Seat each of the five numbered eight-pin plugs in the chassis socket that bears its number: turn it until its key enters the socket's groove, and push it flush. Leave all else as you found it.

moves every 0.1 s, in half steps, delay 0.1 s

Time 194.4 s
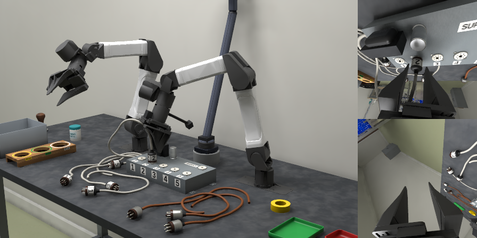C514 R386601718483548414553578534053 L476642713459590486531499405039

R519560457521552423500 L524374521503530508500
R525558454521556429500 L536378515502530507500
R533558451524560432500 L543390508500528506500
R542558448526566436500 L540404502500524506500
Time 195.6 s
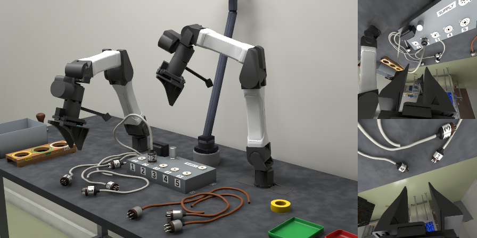C514 R411637684478594474562493422053 L488604716450587502499501400039

R564562442506570514500
R553554448503560517500
R536540463500544514500
R524526476500526511500
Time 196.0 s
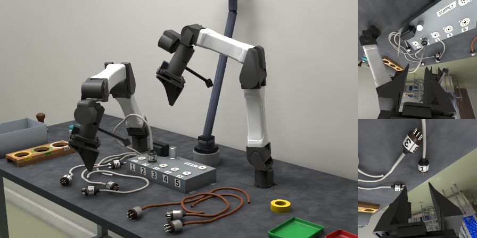C514 R424649672463593494516500401053 L488604716450587502499501400039

R514514488499512507500
hold
hold
hold
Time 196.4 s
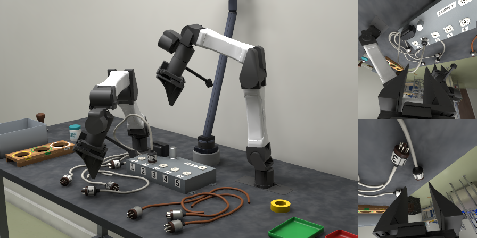C514 R427652669458591498504499400053 L488604716450587502499501400039

hold
R499508499503500500495
R500516497
R500528494
R494538494
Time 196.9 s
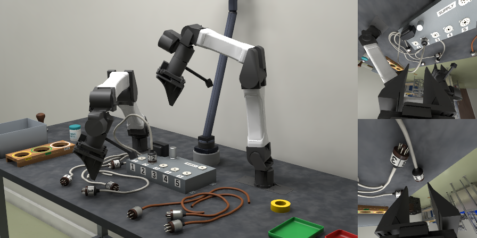C514 R427654668458591499504500400048 L488604716450587502499501400039

R498546493501500499500
R497552494
R494550497
R490546502
